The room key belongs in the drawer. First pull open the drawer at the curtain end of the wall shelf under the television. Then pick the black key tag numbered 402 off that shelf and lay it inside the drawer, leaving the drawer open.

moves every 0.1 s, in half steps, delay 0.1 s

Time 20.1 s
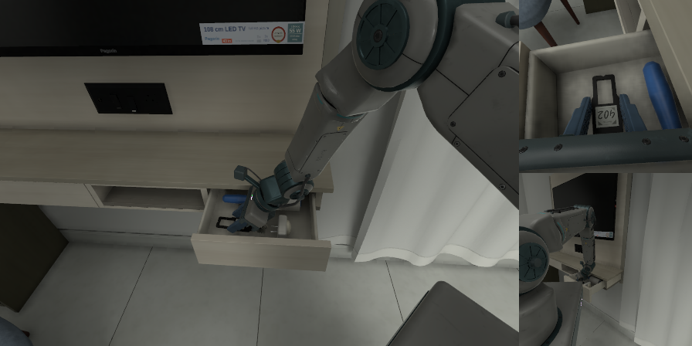C542 R478643360436576512518500598039e539520319

hold
R500502500500500500510
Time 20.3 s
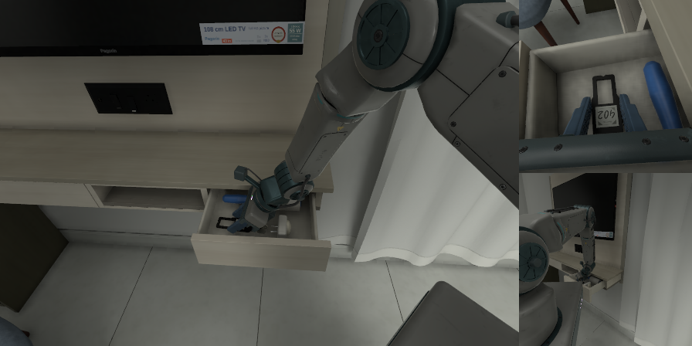C542 R478643360437576512518500598039e539520319

R500502500500500500509
hold
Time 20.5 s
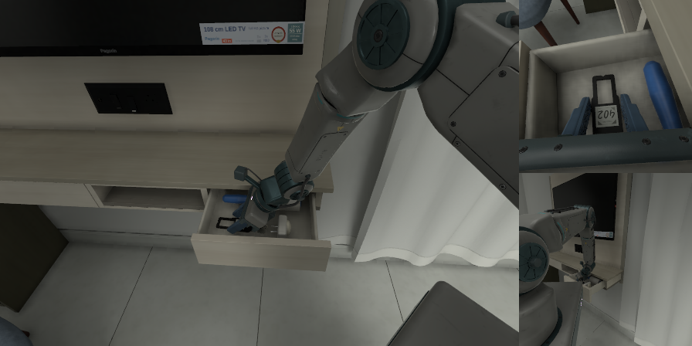C542 R478643360437576512518500598049e539520320

R500498500
R500496500
